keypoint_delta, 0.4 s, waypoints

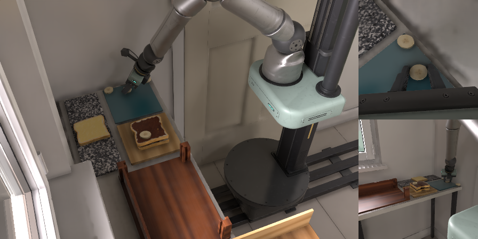R -216 1092 1239, -53 84 14, 26 0 97, 38. Base. Camera 1118, -1 72 70, 100 1 0

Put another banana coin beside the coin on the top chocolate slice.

R503471492500500504498500495 B500500500
